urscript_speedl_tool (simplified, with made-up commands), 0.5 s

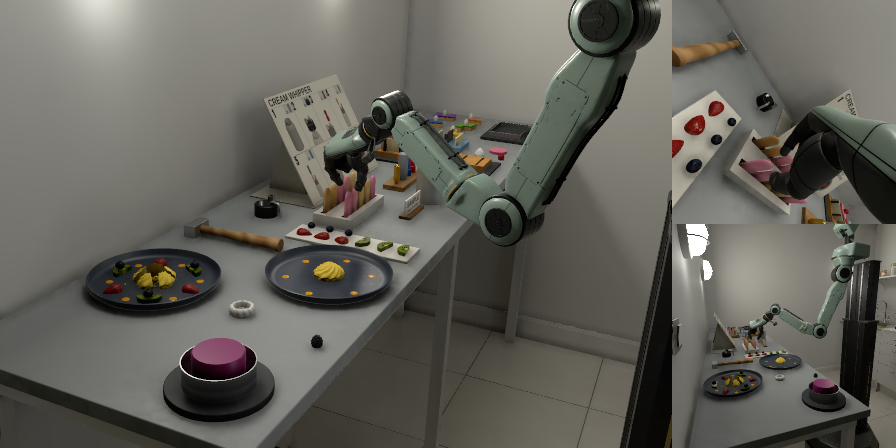R 47 563 1727, 15 90 40, -87 -8 49, 18, tips 20 30 149, 20 81 150, 8 53 90, -13 49 80. Base. Camera 672, 1 36 93, 100 -3 0

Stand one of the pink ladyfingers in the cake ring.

speedl(in_tool([0.025, -0.003, 0.043, 0.00, 0.00, 0.00]), a=5)
rq_move(243)
set_thumb([0.000, 0.012, 0.000])
set_index([0.002, -0.018, 0.000])
set_middle([0.000, 0.000, 0.000])
set_ring([0.000, 0.000, 0.000])
set_base([0.000, 0.000, 0.000])
